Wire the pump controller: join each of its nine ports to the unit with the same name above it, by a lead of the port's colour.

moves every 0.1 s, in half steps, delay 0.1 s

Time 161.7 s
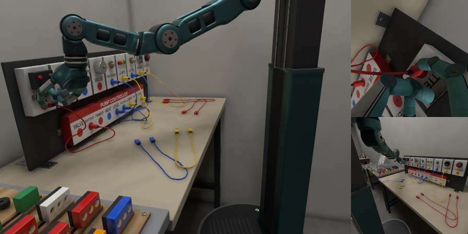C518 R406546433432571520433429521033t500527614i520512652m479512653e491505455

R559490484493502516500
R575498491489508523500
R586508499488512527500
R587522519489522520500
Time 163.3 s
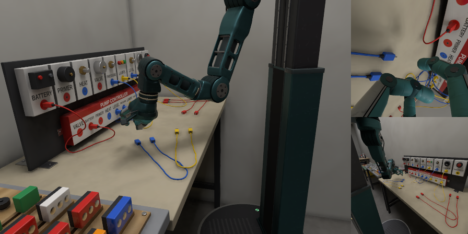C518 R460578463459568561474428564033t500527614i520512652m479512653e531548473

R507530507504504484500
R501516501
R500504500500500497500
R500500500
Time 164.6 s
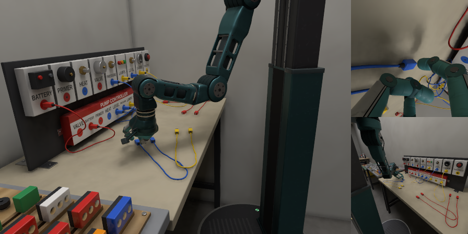C518 R460592464468571563469429563033t500527614i520512652m479512653e529547472

R500518500
hold
hold
hold
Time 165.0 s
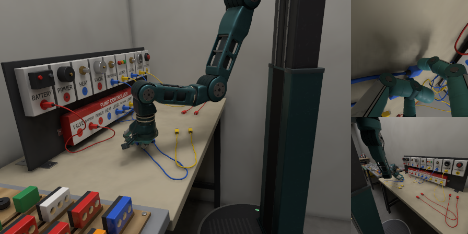C518 R460594464469571563468429563033t500527614i520512652m479512653e529547472

hold
Ri495497500m505497500
Ri484491494m517490494
Ri482490492m518490492
Ri482490490m519489489
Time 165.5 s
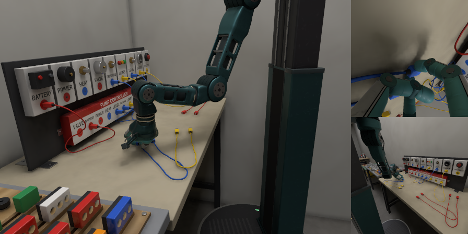C518 R460594464469571563468429563024t500527614i514508651m486508651e529547472

Ri481489487m519489487
hold
Rm519489488
Ri482490488
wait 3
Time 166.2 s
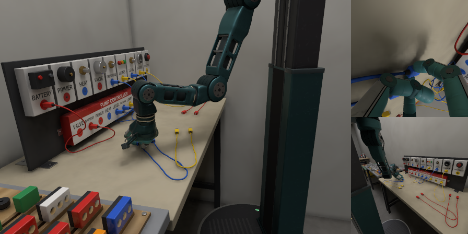C518 R460594464469571563468429563023t500527614i513508650m486508651e529547472

hold
R500490500e500490500
R500474500e500474500
R500458500e499460499
R500448500e499456499
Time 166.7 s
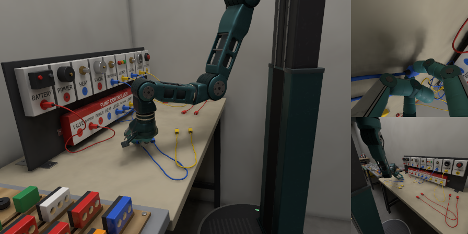C518 R460590464469571563468429563023t500527614i513508650m486508651e529542472

R500450500e499456499
R500454500e499458499
R500458500e500458500
R500468500e500458500
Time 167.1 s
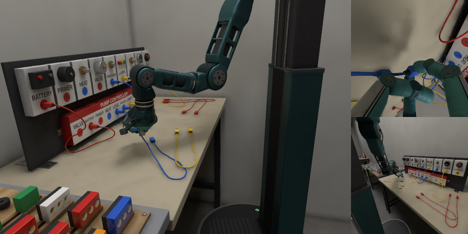C518 R460580464469571563468429563023t500527614i513508650m486508651e529533472

Re500470500
hold
hold
R500498500
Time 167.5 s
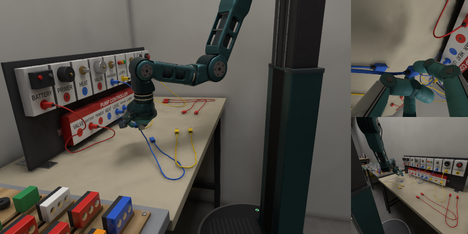C518 R460577464469571563468429563023t500527614i513508650m486508651e529530472

hold
hold
R498500511500494500500
R494500527500486500500
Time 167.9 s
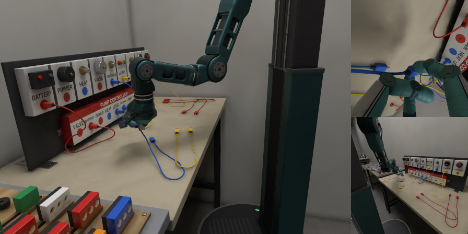C518 R460577464468571563468429563023t500527614i513508650m486508651e530530473

R489502553500472500500
R485502574500460500500
R483502591500452500500
R479502601501448501500
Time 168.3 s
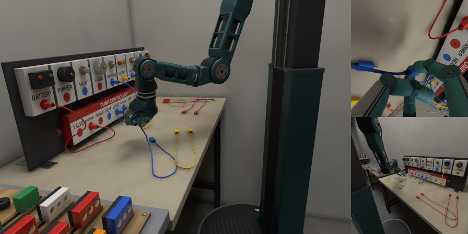C518 R457577476455571554454430555023t500527614i513508650m486508651e537534482

R475504603501446501500
R469506600501446501500
R458506595501452501500
R447508585503458500500
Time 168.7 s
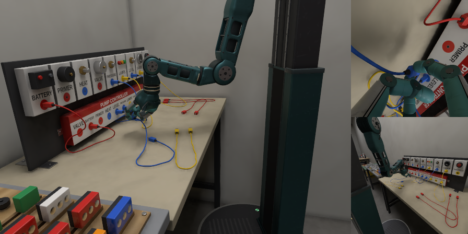C518 R451578497437571533438429533023t500527614i514508650m486508651e540535490

R443508564501470499500
R443508543500484500500
R455506524501494501500
R471502511
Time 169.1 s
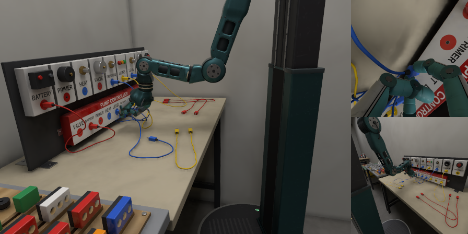C518 R439580509432571520433429521023t500527614i513508650m486508651e531532494

R484500502
hold
hold
hold
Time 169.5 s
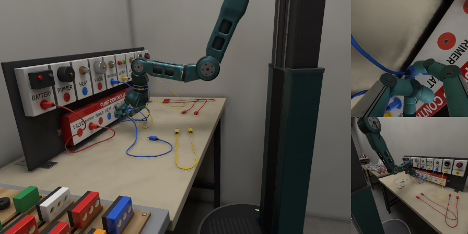C518 R436580510432570521433429521023t500527614i513508650m486508651e529532494

hold
R496500502
R492502503499500499500
R487500505
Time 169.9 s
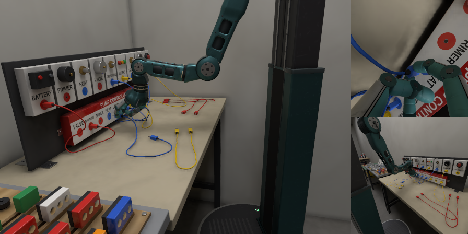C518 R436581510432570521433429521023t500527614i513508650m486508651e528531495

R486500506
R483500506
R485500505
R489500503
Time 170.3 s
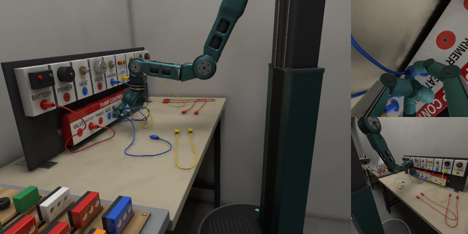C518 R432581511432571521432429521023t500527614i513508650m486508651e525530495

R492498503
R493498502
hold
R497500500
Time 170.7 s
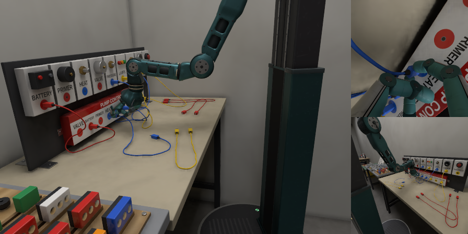C518 R431581512433571521432430521023t500527614i513508650m486508651e523529495

hold
R496500502
R486502503
R473502505
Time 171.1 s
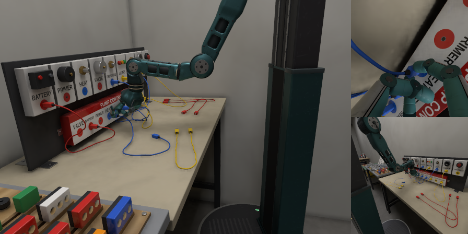C518 R431581512433571521432430521023t500527614i513508650m486508651e523529496

R468500508
R466498510
R468498508
hold
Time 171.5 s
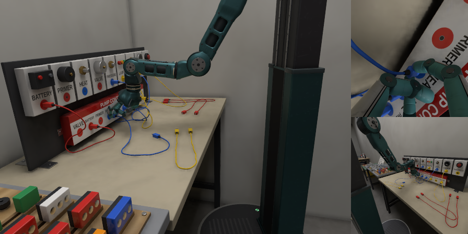C518 R428581513433572521432430521022t500527614i513508649m487508650e519527496

hold
R483498503
R492498500
R499500499
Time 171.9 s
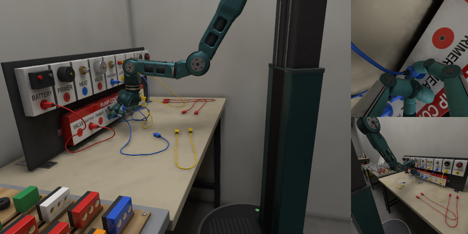C518 R428581513433571521432430521023t500527614i513508649m486508650e520527496

R504500496
R504498496
R503500497
hold
